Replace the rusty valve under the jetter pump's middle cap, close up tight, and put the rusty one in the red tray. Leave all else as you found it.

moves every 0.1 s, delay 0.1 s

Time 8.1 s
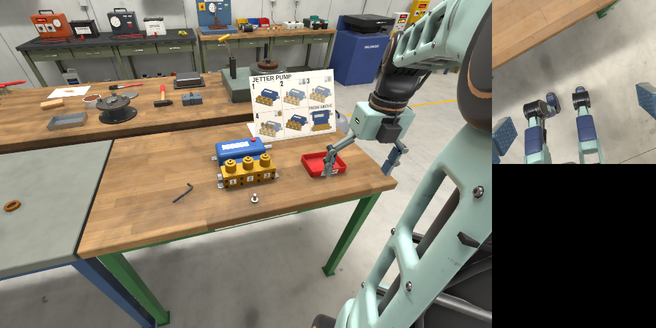C541 R571596351500600501600500503138e540505272

hold
B505501500
B518502500
B533504500
B540505500
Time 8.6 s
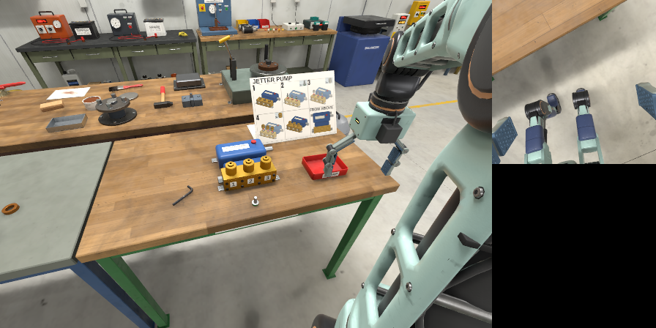C541 R571596351500600501600500503138e540505270

B536505500
B521503500
hold
hold
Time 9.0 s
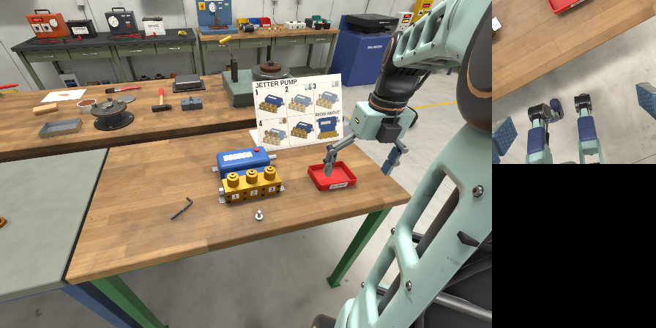C541 R571597351500600500600500503138e540505271

hold
hold
hold
hold
R492503501500495500500
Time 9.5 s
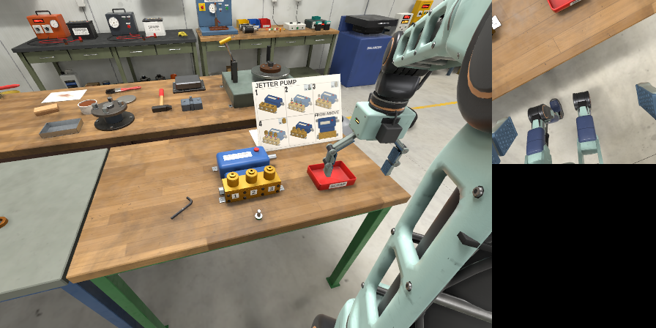C541 R571596351500600500600500503138e540505272

R482506502500490500460
R471509502500485500460
R463512503500479500460
R456514504500475500460
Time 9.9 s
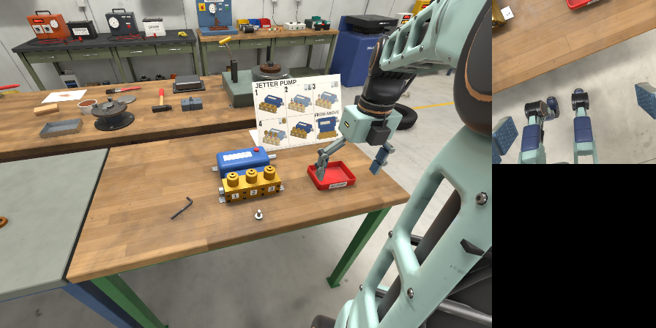C541 R564599351500600500599500517133e538505271

R452515504500473500460
R450516504500472500460
R449517504500472501460
R449517504500472501460
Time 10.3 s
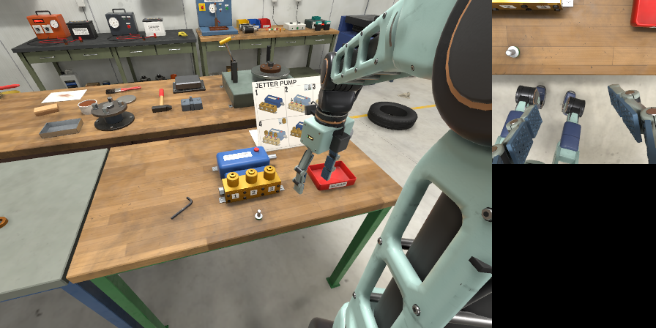C541 R543605353501600500584499555079e536505272

R451516504500472501460
R450516503500472501500
R450516503500472501500
R449516503501472501500
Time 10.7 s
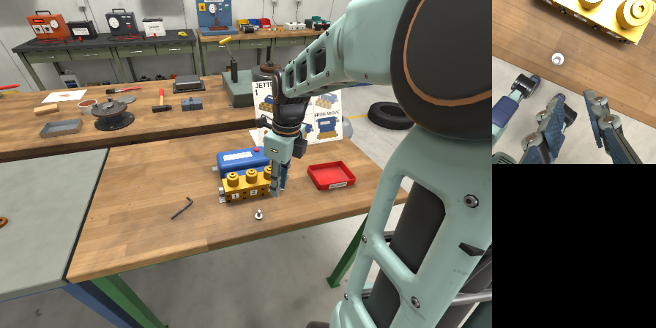C541 R521613355500600500553500585024e533506277

R450516503501472501500
R449516503500472501500
R449517504500472501500
R450517503500472501500
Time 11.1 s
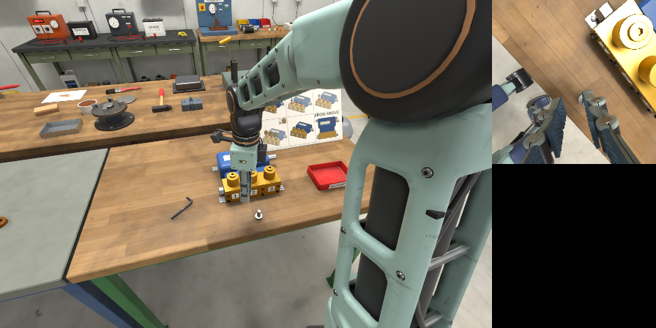C541 R498620356500600500512500599024e530509286

R450517503500472500500
R450517503501472501500
R450517502501472501500
R451517502500472501500
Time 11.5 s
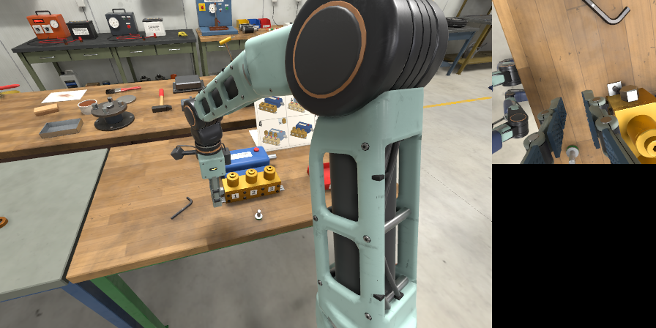C541 R476628358500600500468500595024e523515299

R450518502500472501500
R457516502501476501500
R463514502501480501500
R473513502500485501500
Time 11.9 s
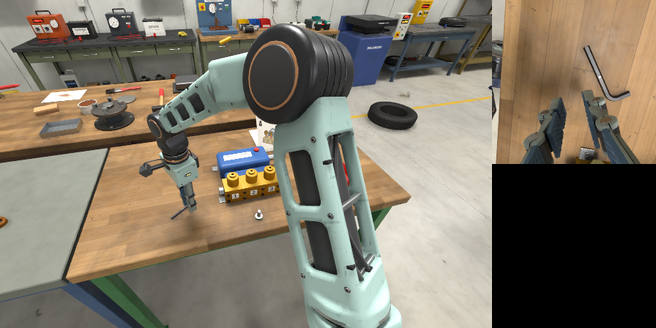C541 R455636359501600499433501574024e514524310

R482513501500490501500
R492508500501495501500
hold
hold
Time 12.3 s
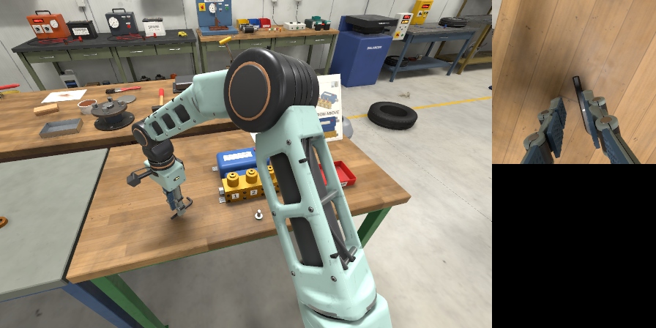C541 R446641359500600500421500561024e509529315

hold
R499505503500502500500
R498511506
R498513506500502500500
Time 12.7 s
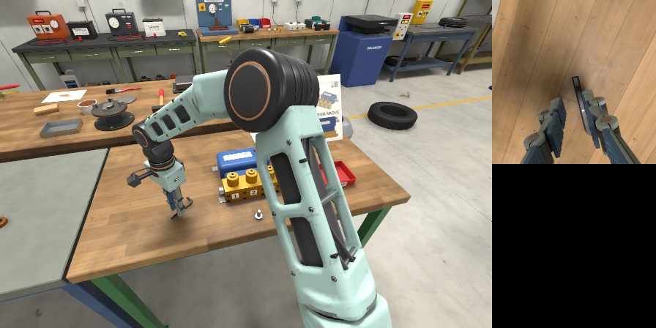C541 R446641360500600500422500562024e508530315

R499511503
R499509501
R499508501
R500505500
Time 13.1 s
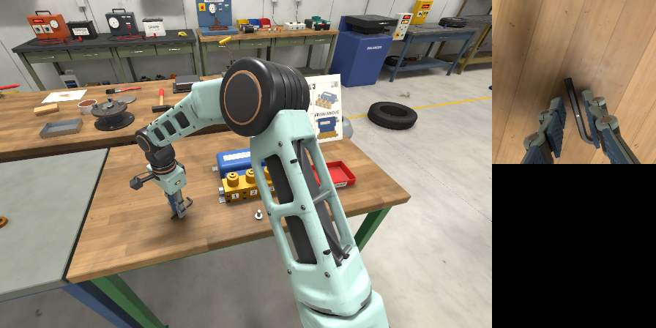C541 R445646361500600500423500564024e507533317

R500503500500500500490
R500503500500500500490
R500503500500500500490
R501502500500500500492
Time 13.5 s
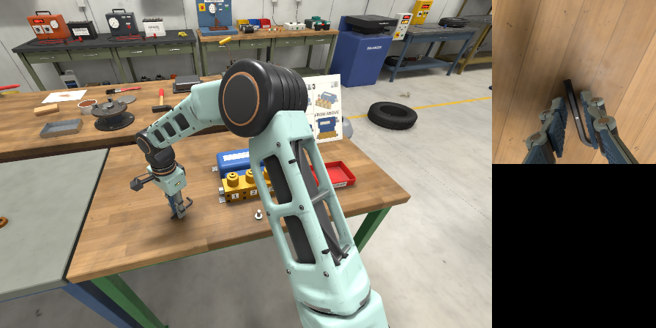C541 R445647361500600500423500564016e507533318

R500502500499500500493
R500502500499500500491
hold
hold
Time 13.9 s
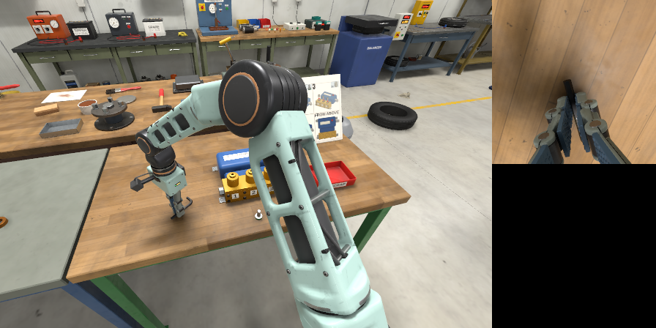C541 R445647361500600500423500564008e506533318

hold
hold
R502493501499502500500
R504484502498504500500
R509475505494509500500
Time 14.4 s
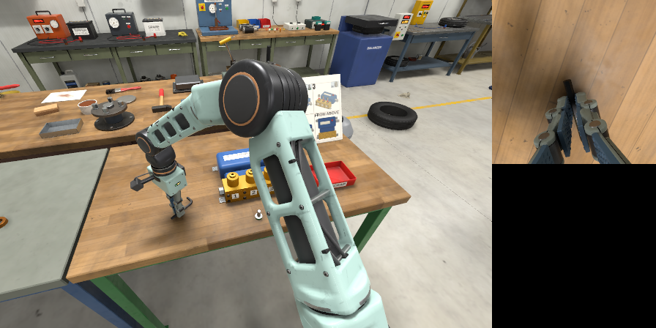C541 R446646361500600499424501564007e507533317

R515472508490515500500
R521468512485521501500
R526465514482526502500
R529463516479528503500
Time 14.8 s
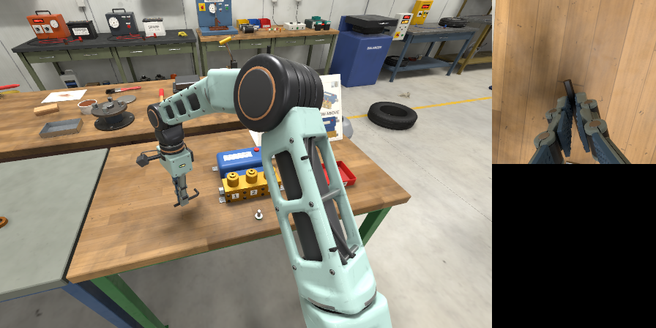C541 R452634365497599485440510579007e513532319

R531461517478528504500
R529463516479525505500
R527466515480524506500
R526474514481522506500
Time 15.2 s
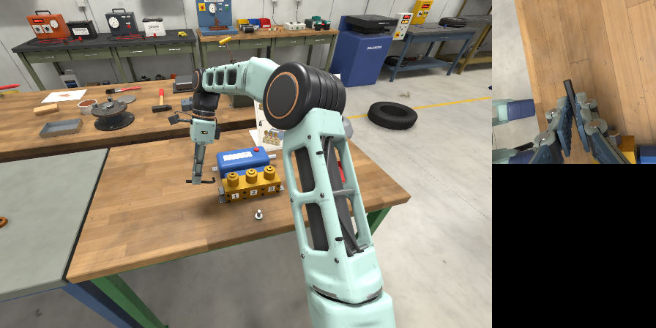C541 R464617372480589460474534590007e523537326

R527481515480521508500
R529488516479523510500
R532493518478524513500
R534496519478524515500
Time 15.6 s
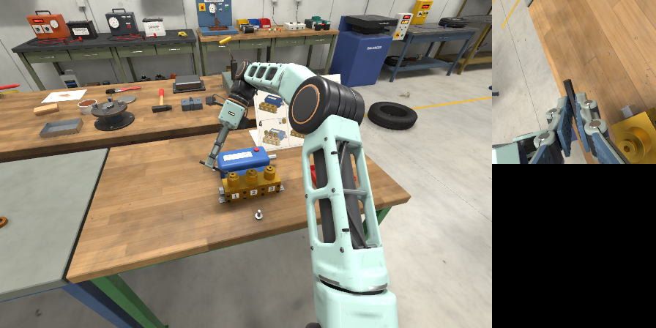C541 R476608378454572447498558581007e536545333

R534498521479524517500
R535498521480523520500
R536499521482522521500
R534500520485519521500
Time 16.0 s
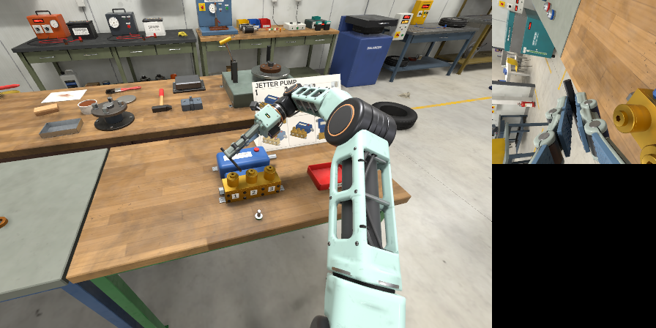C541 R492607387421538452504582558007e556557336

R530501518489516519500
R523504514492513516500
R516506509495509511500
R508505505498504506500
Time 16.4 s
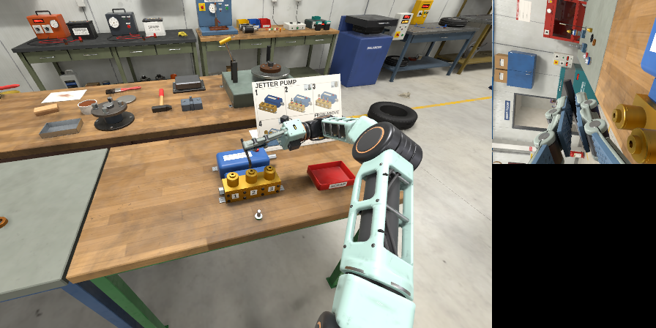C541 R505607395405505470492590542007e571569335

hold
hold
R500500499500500499500
hold
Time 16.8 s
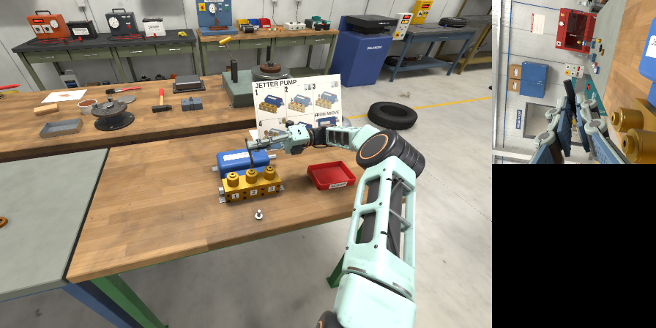C541 R507608396403500474489591541007e574572335

hold
R500503502500501500500
R501506503
R502507503
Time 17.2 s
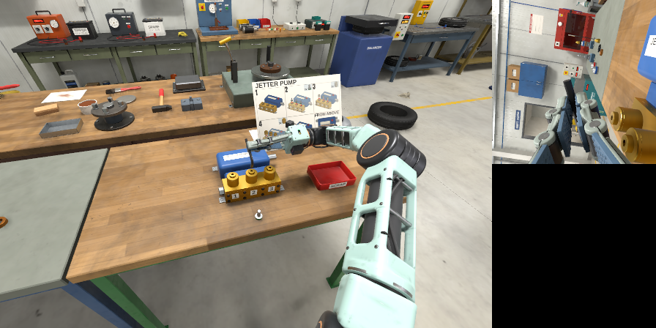C541 R507609397403500475489591541007e574572335

R501506501
R500505500
R500504500
R500504500
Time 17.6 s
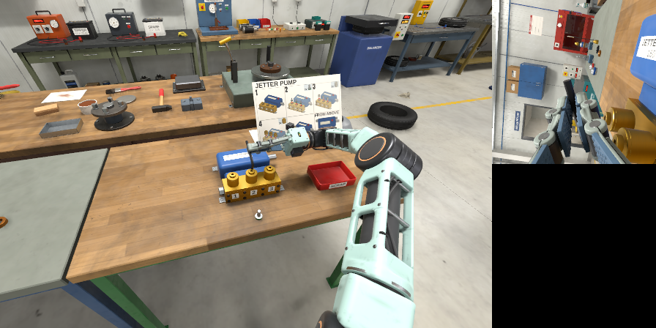C541 R507612397403500475489591541007e574574335

R500504499
R500503499
R500502498
R501502498
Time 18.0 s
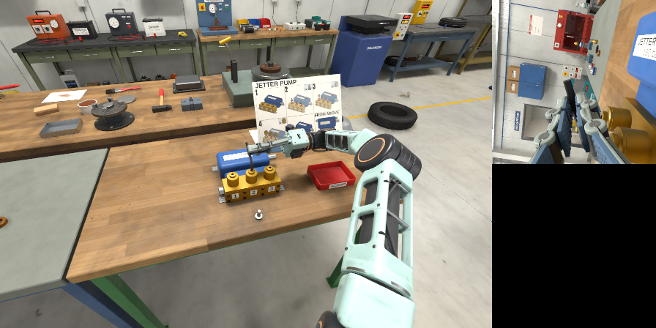C541 R507613397403500475489591541007e574575336

R501501499499500499500
R500503502492500497500
R499507505485499496500
R499509506482499496500
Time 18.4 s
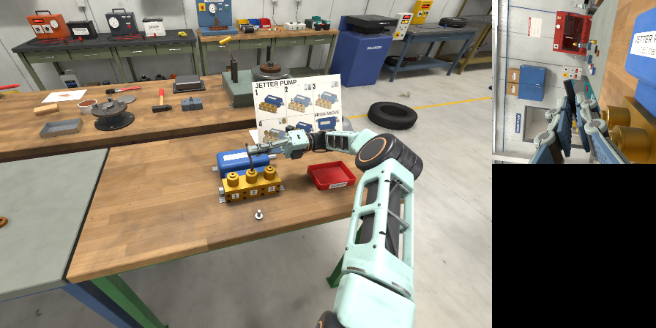C541 R507614397403500476491593537007e574575336

R499510505482500495500
R499511505483500494500
R499511504484499495500
R500509502489499497500
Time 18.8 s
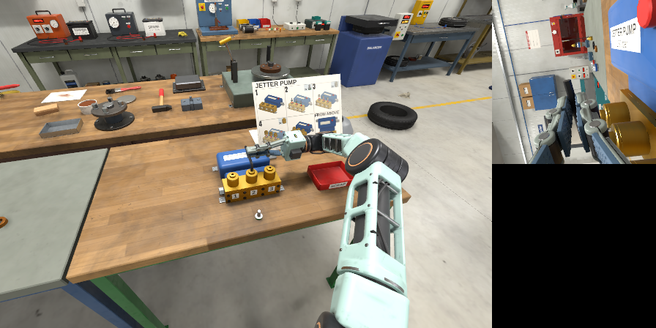C541 R507618400403500475497599511007e570580338

R500506501494500498500
hold
hold
hold
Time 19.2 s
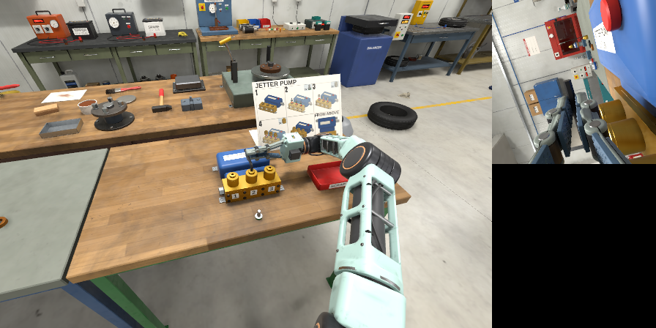C541 R506621401403501475501600500007e569583339

R501500499500499500516
hold
hold
hold
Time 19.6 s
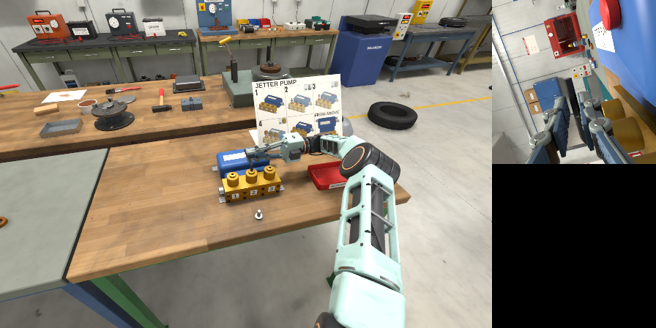C541 R506621401403501475501600500020e569583339

R500500501
R506500502499500499500
R513500504497499496500
R514499504493498490500
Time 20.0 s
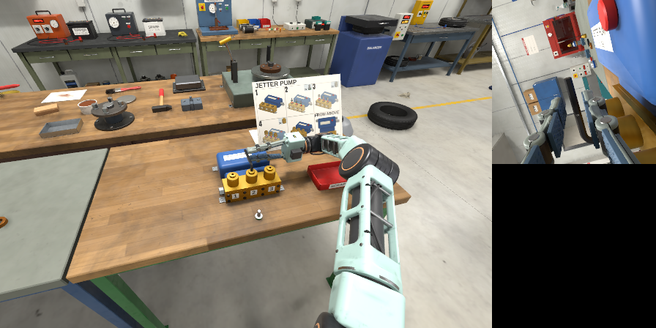C541 R508621401403502474502600499024e569584339

R509498503489497485500
R505497502486497478500
R503497502483497472476
R500496502483499469500
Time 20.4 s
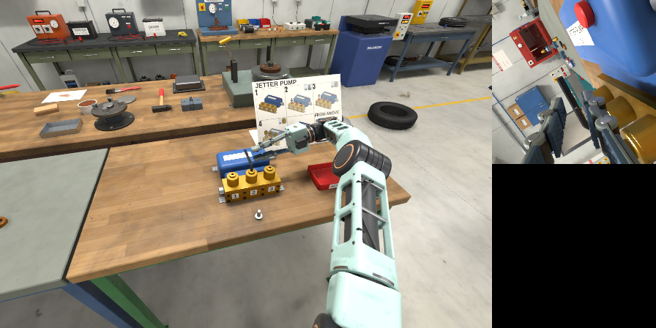C541 R512620403408523468530594481024e564582341

R498497501484502467500
R499496501486505467500
R499496501489507467500
R498496502491509466500
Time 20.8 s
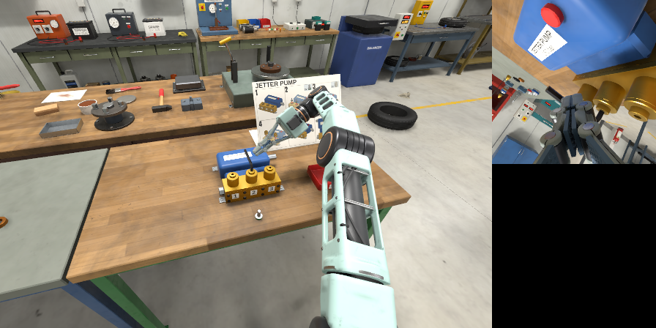C541 R512618403426556463567562459000e553573342

R498495502493512466500
R499496502497515467500
R499497502500517468500
R499499502504518469500
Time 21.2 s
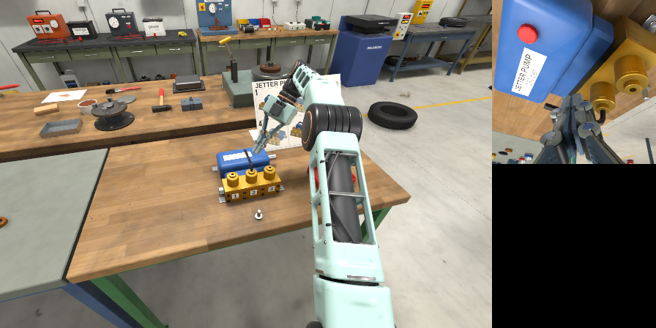C541 R511616404455584469578519440000e541557339

R499501503507520471500
R499503502510522474500
R499506502511521477500
R500508502510516483500
